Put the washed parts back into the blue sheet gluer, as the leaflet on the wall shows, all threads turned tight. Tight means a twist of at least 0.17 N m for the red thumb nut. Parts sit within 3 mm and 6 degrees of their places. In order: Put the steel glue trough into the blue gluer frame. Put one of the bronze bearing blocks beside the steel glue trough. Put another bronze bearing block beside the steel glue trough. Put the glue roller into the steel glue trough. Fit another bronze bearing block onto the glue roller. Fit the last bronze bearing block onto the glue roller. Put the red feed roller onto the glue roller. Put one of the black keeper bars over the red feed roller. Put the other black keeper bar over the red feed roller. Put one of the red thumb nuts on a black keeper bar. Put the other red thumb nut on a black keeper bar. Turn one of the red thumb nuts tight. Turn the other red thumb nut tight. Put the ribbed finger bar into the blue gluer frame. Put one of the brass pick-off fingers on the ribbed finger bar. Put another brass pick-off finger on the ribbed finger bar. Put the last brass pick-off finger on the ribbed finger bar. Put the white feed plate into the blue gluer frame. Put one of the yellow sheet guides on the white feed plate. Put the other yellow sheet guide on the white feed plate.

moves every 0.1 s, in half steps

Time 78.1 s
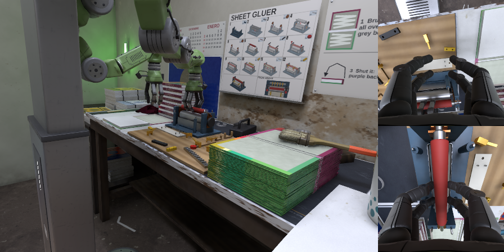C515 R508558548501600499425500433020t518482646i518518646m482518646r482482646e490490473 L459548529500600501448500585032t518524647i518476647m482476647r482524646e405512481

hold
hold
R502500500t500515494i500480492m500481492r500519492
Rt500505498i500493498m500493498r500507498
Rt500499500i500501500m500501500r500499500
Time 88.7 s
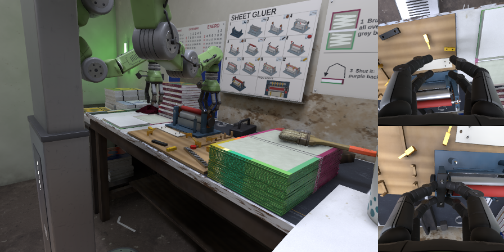C515 R527555526500600501429499570012t519488646i518516646m482514646r482485646e496503456 L459548529500600501448500585032t518524647i518476647m482476647r482524646e405512481

hold
Rt500510496i500485495m500486494r500515494
Rt500503499i500495499m500495499r500505499
Rt500499500i500501500m500501500r500499500
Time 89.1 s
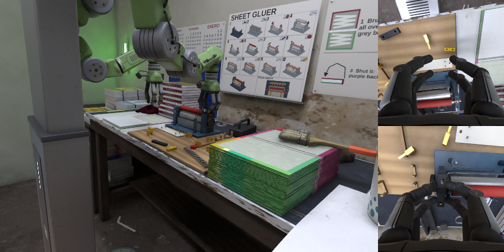C515 R527555526500600501429499570014t519487646i518517647m482515647r482485646e495503456 L459548529500600501448500585032t518524647i518476647m482476647r482524646e405512481

Rt500499500m500501500
Rt500498500i500501500m500501500r500498500
Rt500498500i500502500m500502500r500498500
Rt500493500i500506500m500505500r500494500
Rm500506500
Rt500495500i500503500r500497500
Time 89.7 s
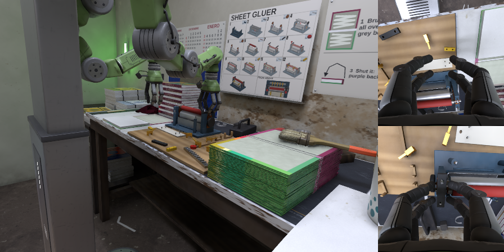C515 R526555526500600501429499570026t519480647i518522647m482519647r482479646e495503456 L459548529500600501448500585032t518524647i518476647m482476647r482524646e405512481

Ri500499500
Ri500499500
Ri500499500
R504502500
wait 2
R502478500 L508512479500514500500t500498500i500503500m500502500r500498500
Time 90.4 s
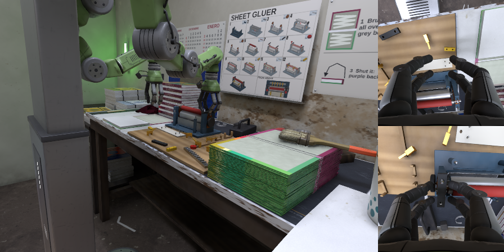C515 R527555526500600501429499570028t519478647i518522647m482522647r482478646e496503456 L459548529500600501448500585032t518524647i518476647m482476647r482524646e405512481

R502458496e498492504 L515524456500530500500t500497499i500504499m500505498r500496499e479504488
R502456478500506500500 L524540429500550502500t500491497i500513496m500514495r500487496e466504486
R501472452498514500500 L530550410500564500500t500498500i500502500m500503500r500498500e461508490
R499486418498522500500 L533556398498572500500t500494499i500509498m500509498r500491498
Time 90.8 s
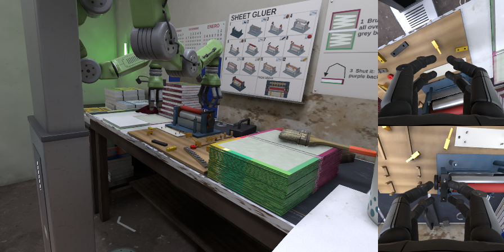C515 R526547522500600501432499573028t519478647i518522647m482522647r482478646e495502453 L463555516499600501477499597018t518518645i518484644m482485644r482516644e399514479

R498498394498528500500 L533558396498574500500t500504502i500494502m500493503r500505502
R499504379498532502500 L533558396498576500500
R498506375498534502500 L533560396498576498500m500493502
R498506375498536500500 L533558402498572498500
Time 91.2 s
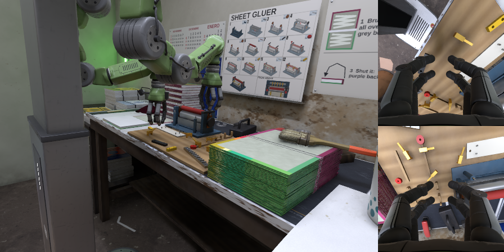C515 R525546499500600502449498586028t519478647i518522647m482522647r482478646e489508435 L468567495499600501529499596026t518521647i518480646m482480647r482520646e395518482

R496508376496536500500 L530554412498566498500
R496506376496534502500 L521548437498546500500
R498506375496534502500 L512540464498526500500
R499506379496534500500 L509524487
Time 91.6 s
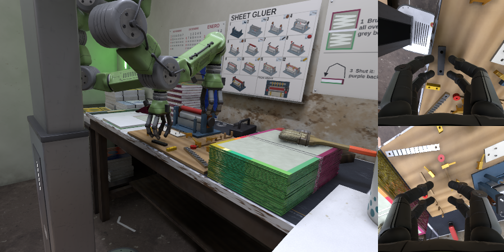C515 R524547474500600502471498596028t519478647i518522647m482522647r482478646e479511417 L472576481499600501559500581027t518521647i518479646m482479647r482521646e398521485

R497506388496532500500
R498506414496524500500
R499506442496516502500
R503506470
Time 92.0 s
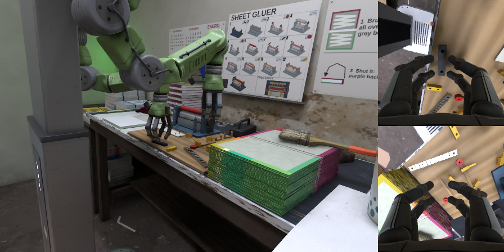C515 R523547456500600501488499599028t519478647i518522647m482522647r482478646e470511407 L473577481499600500560500580027t518521647i518479646m482479647r482521646e398521485

Re484466486
R504502500
Re489468489
Re489470489
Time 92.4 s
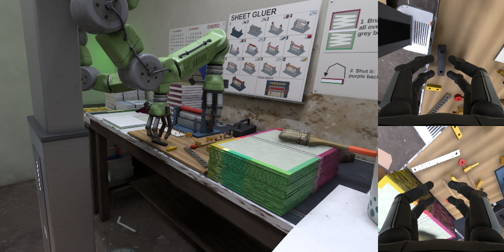C515 R523547454499600500489500599028t519478647i518522647m482522647r482478646e470510406 L473577481499600500560500580027t518521647i518479646m482479647r482521646e398521485

hold
L502502500
L502514502
L502524502498500498500
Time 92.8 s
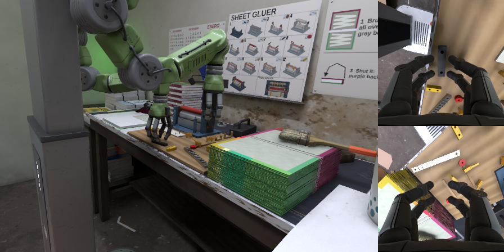C515 R523547454499600500489500599028t519478647i518522647m482522647r482478646e470510406 L473579481499600500560500580027t518521647i518479646m482479647r482521646e398521485

L504528502
L502524502500500500500
L502516500
hold
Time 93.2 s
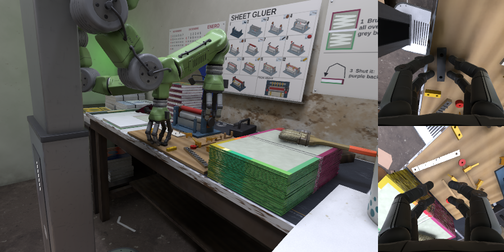C515 R523547454499600500489500599028t519478647i518522647m482522647r482478646e470510406 L473583481500600500560500580027t518522647i518479646m482479647r482521646e397523485

hold
hold
Lt500495500i500504500m500505500r500496500
hold
Lt500495500i500504500r500496500
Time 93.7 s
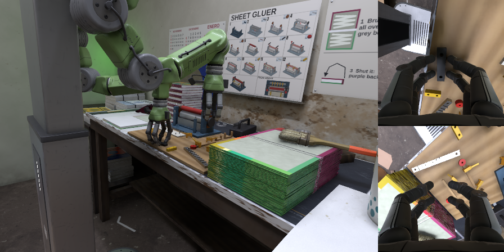C515 R523547454499600500489500599028t519478647i518522647m482522647r482478646e470510406 L473583481500600500560500580022t518519647i518482646m482482647r482518646e397523485

Lt500494500i500504500m500505500r500496500
Li500504500m500505500r500496500
Lt500494499i500504500m500505500r500496500
Lt500493499i500505500m500500499r500501500
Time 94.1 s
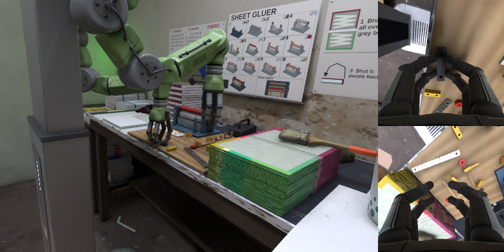C515 R523547454499600500489500599028t519478647i518522647m482522647r482478646e470510406 L473582481500600500560500580016t519516647i518484647m482485647r482516647e397523485

Lt500496498i500503498m500505498r500496498
Lt500491496i500511495m500512495r500488495
Lt500486494i500518492m500519492r500480492
Lt500485493i500519491m500520491r500479491
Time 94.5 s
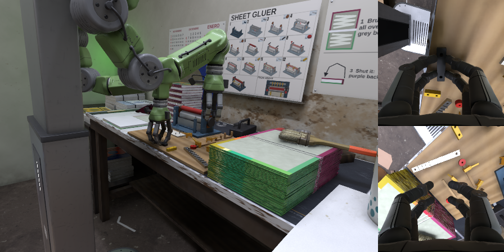C515 R523547454499600500489500599028t519478647i518522647m482522647r482478646e470510406 L473583481500600500560500580013t519515647i518486646m482486646r482515646e397523485

Lt500485494i500519492
Lt500486494
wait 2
R525512509500516500500t500497500i500503500m500503500r500497500 L502492500
R550522518500534500500e529508525 L502480504500502500500
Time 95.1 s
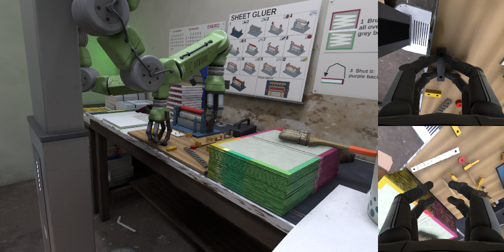C515 R526549455500600500496500600030t519477647i518523647m482523647r482477646e471511407 L473582481500600500560500580013t519514646i518486646m482486646r482515646e397522485

R580532527500552500500t500497500e547504539 L509468525500516500500e496492498
R598540529500564498500e559510546 L514462551500530500500e507490491
R612546526502570498500e570524549 L521456578500546500500e519486488
R613546520502572498500e573526544 L523452598500558500500e531478490
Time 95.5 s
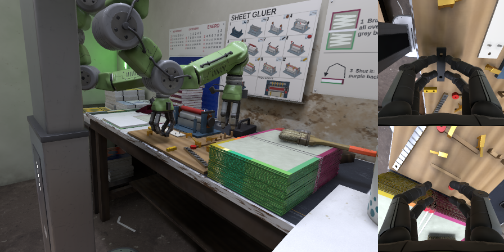C515 R545557461499600500539500592034t519475647i518525647m482525647r482475646e484513417 L475573493501600499578500563013t519514646i518486646m482486646r482515646e399520484

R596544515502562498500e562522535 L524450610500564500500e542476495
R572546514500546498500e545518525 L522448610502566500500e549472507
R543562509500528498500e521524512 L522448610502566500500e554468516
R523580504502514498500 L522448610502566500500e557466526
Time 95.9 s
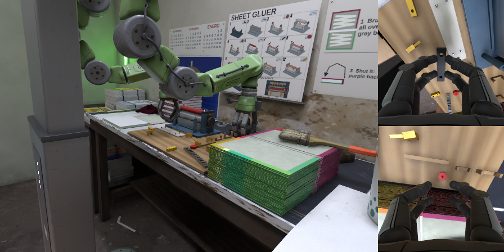C515 R557568463499600499564501577034t519475647i518525647m482525647r482475646e495517423 L479563516501600499598499522013t519514646i518486646m482486646r482515646e409515484

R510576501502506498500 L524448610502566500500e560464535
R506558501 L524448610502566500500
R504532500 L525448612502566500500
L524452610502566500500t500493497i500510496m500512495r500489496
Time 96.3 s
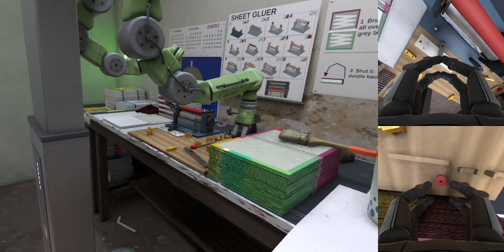C515 R558577463500600500565500576034t519475647i518525647m482525647r482475646e494521423 L484552539501600498597499476000t519507643i518495642m482495643r482506643e422507493

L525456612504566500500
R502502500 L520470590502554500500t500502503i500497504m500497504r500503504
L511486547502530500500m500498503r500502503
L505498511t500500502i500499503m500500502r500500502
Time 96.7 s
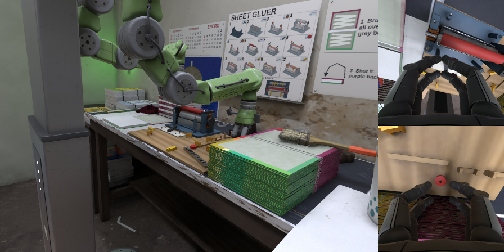C515 R558577464500600500565500576034t519475647i518525647m482525647r482475646e494521422 L486547554500600499585499448000t519509646i518493646m482492646r482508646e431499504

Lt500497501i500503501m500503501r500497501
L502500498500500500500t500501500i500498500m500498500r500501500
R500486498 L501506488t500508500i500491500m500491500r500508500
R494464499 L499518472t500514500i500486500m500486500r500514500
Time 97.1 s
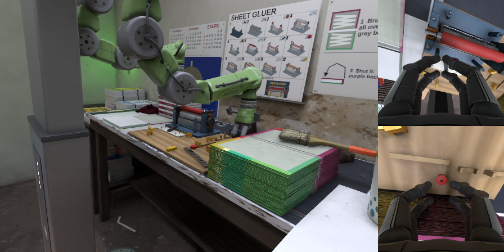C515 R558575463500600500565499576034t519475647i518525647m482525647r482475646e494521422 L486547552501600499585499448007t519512646i518489646m482489646r482511646e430500503

R469446493500502500500 L494540448t500517500i500482500m500482500r500518500
R438440483500504500500 L488562429502500502500t500518500i500481500m500481500r500519500
R411436482500506502500 L486564427t500518500i500481500m500481500r500519500
R400432489498506502500 L490552443
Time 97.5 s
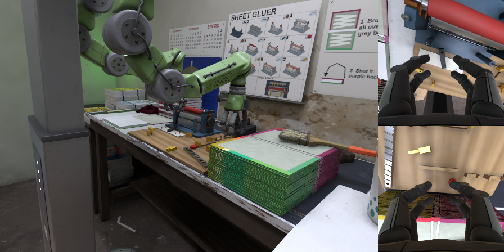C515 R544562461501600501568499574034t519475647i518525647m482525647r482475646e485519418 L484558539500600500585500448051t519534647i518467647m482467647r482533647e423506495

R400432485498508502500 L496530468i500492500
R407434474498508502500 L503516488
R426446470
R449462476498504504500
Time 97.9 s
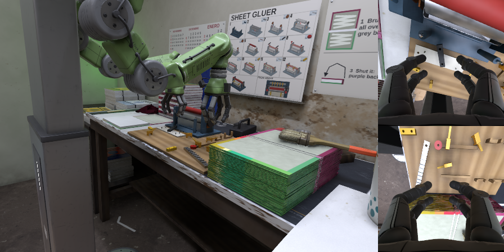C515 R526549456501600500571499571034t519475647i518525647m482525647r482475646e473514409 L483561536500600500585500448060t519538647i518462647m482463647r482537647e421508493

R472480485
Re484468486
Re491476491
R502504500
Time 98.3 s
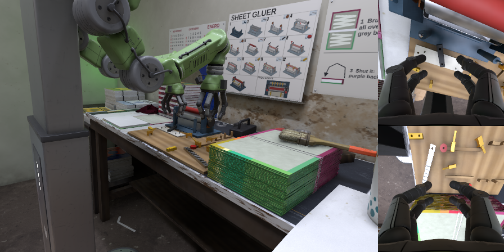C515 R524547455500600500571500570034t519475647i518525647m482525647r482475646e471511407 L483561536500600500585500448060t519538647i518462647m482463647r482537647e421508493

R502502500500500500500
hold
hold
hold
hold
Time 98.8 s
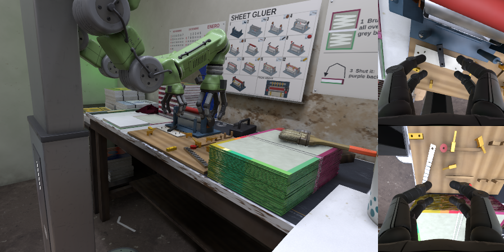C515 R523547454500600500571500570034t519475647i518525647m482525647r482475646e470512407 L483561536500600500585500448060t519538647i518462647m482463647r482537647e421508493

hold
R504502500
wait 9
L502502502
hold
hold
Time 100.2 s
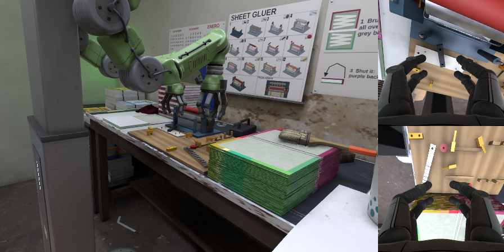C515 R523547454500600500571500570034t519475647i518525647m482525647r482475646e470512407 L483561536500600500585500448060t519538647i518462647m482463647r482537647e421508493

L498520486508486495500t500499500i500501500m500501500r500499500
L493538475513474490500t500493500i500507500m500507500r500493500
L491548475513474492500t500488500i500512500m500512500r500488500
L494540487508484495500t500488500i500512500m500512500r500488500
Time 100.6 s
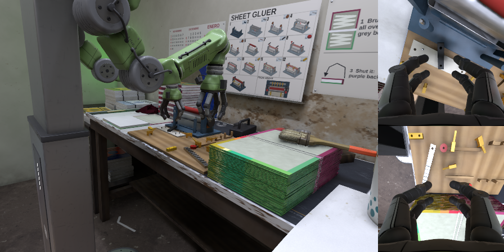C515 R523547454500600500571500570034t519475647i518525647m482525647r482475646e470512407 L482568533504600508592499461044t519530647i518470647m482470647r482530647e415512488

L499528494t500492500
Lt500495498i500507498m500507498r500493498
Lt500498500i500502500m500502500r500498500
Lt500498499i500503499m500503499r500497499
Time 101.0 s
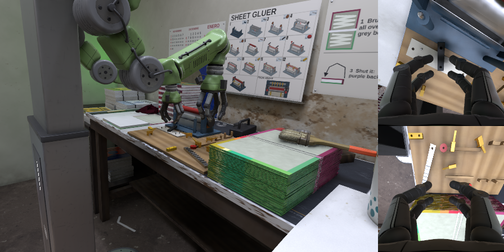C515 R524547455500600500571500570034t519475647i518525647m482525647r482475646e470512407 L481570533505600508592499462031t519523646i518477646m482477646r482523646e414514487

Lt500494499i500509498m500509498r500491498
Lt500500501i500500501m500500501r500500501
Lt500496500i500506499m500506499r500494499
Lt500501501i500498501m500497501r500503501
hold
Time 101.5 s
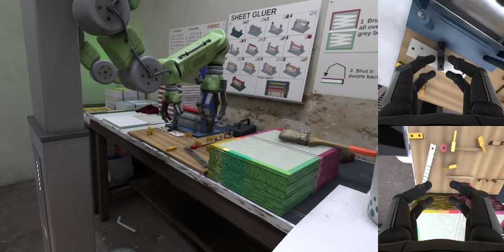C515 R523547454500600500571500570034t519475647i518525647m482525647r482475646e470512407 L481570532505600508592499462022t519520646i518482646m482482646r482518646e414514487

Li500497501m500497501r500503501
hold
hold
hold
L504516500502498502500
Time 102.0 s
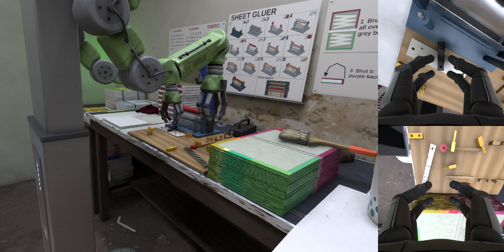C515 R523547454500600500571500570034t519475647i518525647m482525647r482475646e470512407 L481570533505600508592499462026t519521646i518479646m482479646r482521646e414514487

L504530498
L502538498
L502538500
L502534502
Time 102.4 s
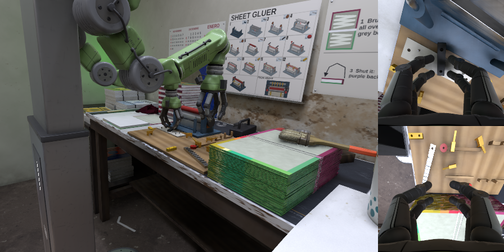C515 R523547454500600500571500570034t519475647i518525647m482525647r482475646e470512407 L481578532504600509593500463026t519521646i518479646m482479646r482521646e414516487

L502530500
L502518500
hold
hold
Lt500495500i500505500m500504500r500496500
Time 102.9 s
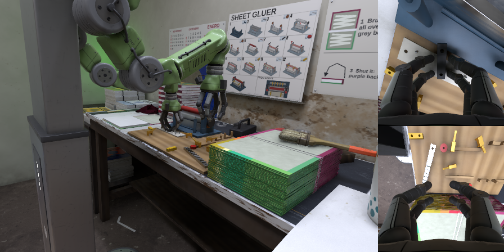C515 R523547454500600500571500570034t519475647i518525647m482525647r482475646e470512407 L481581532504600509593500463026t519521646i518479646m482479646r482521646e414517487

hold
Lt500495500m500504500r500496500
Lt500495500i500505500m500504500r500496500
Lt500495500i500505500m500504500r500496500
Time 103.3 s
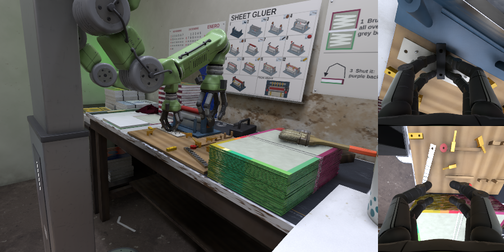C515 R523547454500600500571500570034t519475647i518525647m482525647r482475646e470512407 L481581532504600509593500463016t519515647i518483647m482483646r482517646e414517487

Lt500501500i500500499
Lt500498499i500503499m500501500r500499500
Lt500493497i500511496m500508497r500492497
Lt500487495i500518493m500514494r500485494
